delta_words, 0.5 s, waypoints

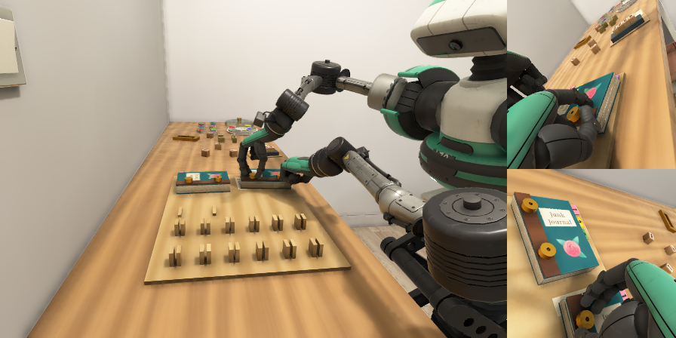R 6 277 787, 0 100 0, -77 0 64, 23, tips 15 28 124, 23 66 125, 6 66 125, -10 40 62, -21 40 56. L 118 314 758, -20 93 30, 53 36 -77, 0, tips 33 -78 95, 29 -110 121, 5 -40 64, -10 -37 58, -22 -38 54. Base. Camera 330, 1 32 95, 100 -3 0

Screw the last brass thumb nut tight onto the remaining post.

R down 1 ccw 59 open 1t499500500m501500500r500500503l500499504 L down 4 near 1 tipnear 1 tipright 1t501500500i500511504m500500500r500500500l500500500 B500500500
